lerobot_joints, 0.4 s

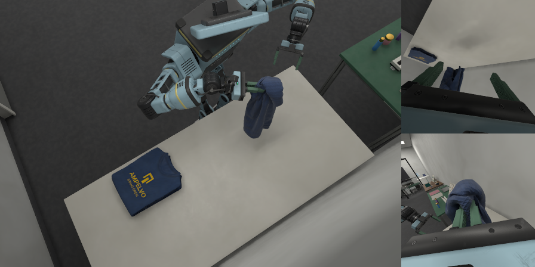R joints -34 119 92 114 98 -35 22, 497 -155 613, 68 71 -17, 72 -69 -1, 10. L joints 120 75 -84 134 103 -54 1, 403 189 335, 35 -61 -71, 87 50 -1, 110. Torso joints 463. Base. Camera 804 -688 1623, -30 20 -93, 66 75 -5
{"right_j1.pos": -34.4, "right_j2.pos": 118.8, "right_j3.pos": 92.4, "right_j4.pos": 113.8, "right_j5.pos": 98.5, "right_j6.pos": -35.0, "right_j7.pos": 22.0, "right_grip.pos": 9, "left_j1.pos": 119.8, "left_j2.pos": 74.8, "left_j3.pos": -84.2, "left_j4.pos": 134.3, "left_j5.pos": 102.9, "left_j6.pos": -54.5, "left_j7.pos": 1.2, "left_grip.pos": 100, "t1.pos": 463.1, "forward.pos": 0.0, "left.pos": 0.0, "turn_left.pos": 0.0}

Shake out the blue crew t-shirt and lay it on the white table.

{"right_j1.pos": -35.3, "right_j2.pos": 117.9, "right_j3.pos": 91.0, "right_j4.pos": 115.3, "right_j5.pos": 97.0, "right_j6.pos": -33.3, "right_j7.pos": 22.4, "right_grip.pos": 5, "left_j1.pos": 119.8, "left_j2.pos": 74.7, "left_j3.pos": -84.2, "left_j4.pos": 134.3, "left_j5.pos": 102.8, "left_j6.pos": -54.5, "left_j7.pos": 1.2, "left_grip.pos": 100, "t1.pos": 463.5, "forward.pos": 0.0, "left.pos": 0.0, "turn_left.pos": 0.0}
